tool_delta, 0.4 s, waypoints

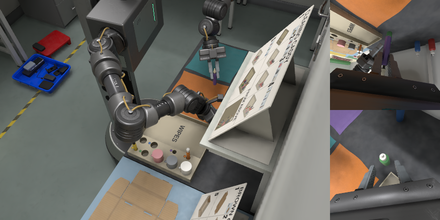R 140 1157 824, 54 81 23, 38 0 -93, 49. L 133 1069 978, 8 70 -71, 100 -5 6, 15. Base. Camera 1253, -6 80 60, 100 8 0

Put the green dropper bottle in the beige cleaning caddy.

R502499520500500500500 L500502500500501492495
